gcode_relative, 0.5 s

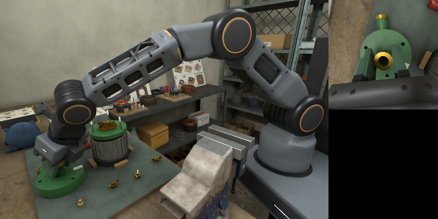R 692 -69 988, 40 -30 -86, -62 -79 -1, 30. Base. Camera 546 368 1259, -26 -90 -34, -96 29 -2

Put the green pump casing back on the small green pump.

G91 G1 X0.1 Y-2.1 Z28.8 A0.1 B0.0 C0.5 S1.4
